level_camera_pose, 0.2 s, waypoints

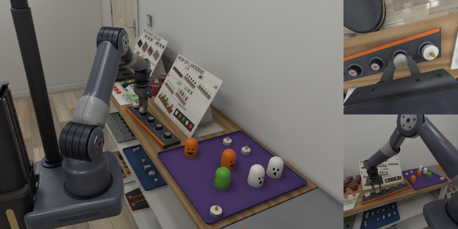R -128 679 1286, 1 100 0, -52 1 85, 37. Base. Camera 738, 1 48 87, 100 -2 0
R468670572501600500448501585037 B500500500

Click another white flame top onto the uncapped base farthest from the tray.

R468672572501600500448500585028
